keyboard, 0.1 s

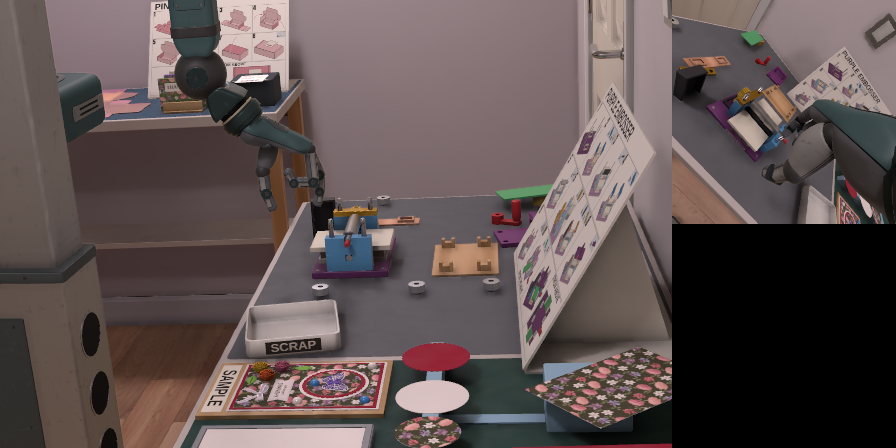R -99 468 1634, 3 100 -5, 100 -3 3, 35, tips 15 13 124, 15 81 125, 6 44 74. Base. Camera 591, -2 30 95, 100 8 0

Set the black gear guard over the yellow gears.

> x1 B 26 0 0.0
